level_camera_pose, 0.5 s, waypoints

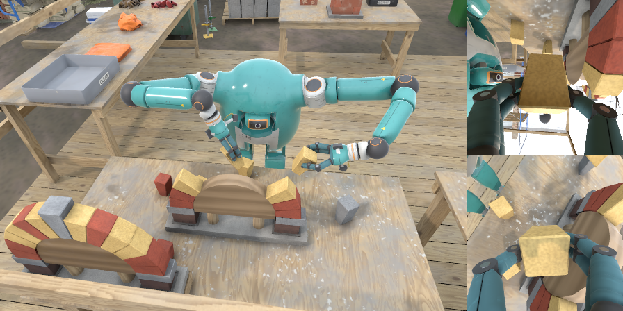R -36 757 839, 38 92 -10, 42 -26 -87, 51, tips 0 -34 145, 12 34 147, -12 34 146. L 233 761 796, -91 36 20, -22 -1 -98, 51, tips 0 33 145, 12 -34 146, -12 -34 146. Base. Camera 1795, -3 68 74, 100 4 0
R491689460538592490542474413051t500500500i500500500m500500500 L558690449409536520478499402051t500500500i500500500m500500500 B500500500

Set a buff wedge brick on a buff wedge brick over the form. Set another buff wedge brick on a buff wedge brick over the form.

R465674441560579489500486401036t500531490i500474493m500475494 L534675431402512518481500402036t500470490i500525494m500525494
